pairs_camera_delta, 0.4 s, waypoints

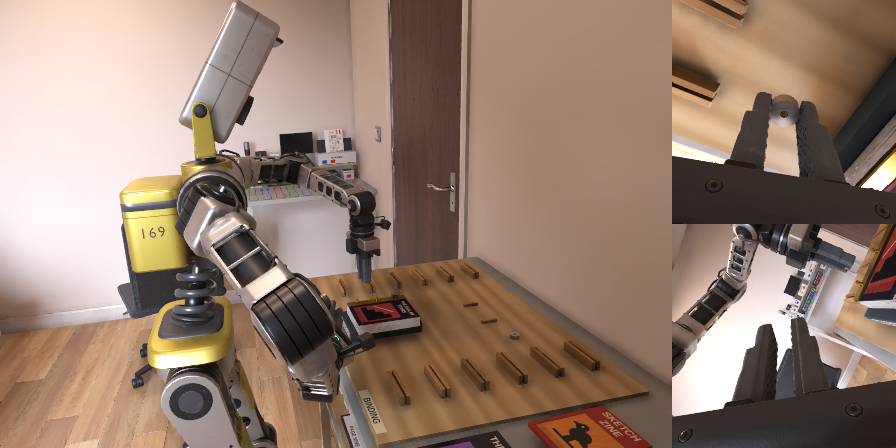R -4 181 1034, 12 -45 88, 61 73 29, 13. L 79 145 1359, 6 96 28, 41 23 -88, 21. Base. Camera 604, -5 -96 -27

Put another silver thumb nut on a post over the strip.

R: position x=+0 y=+0 z=+1 | L: position x=+16 y=-11 z=-94 rotation rx=-0.9 ry=-12.1 rz=-3.1 grip=-21 | base forward=+0 left=+0 turn_left=+0.0
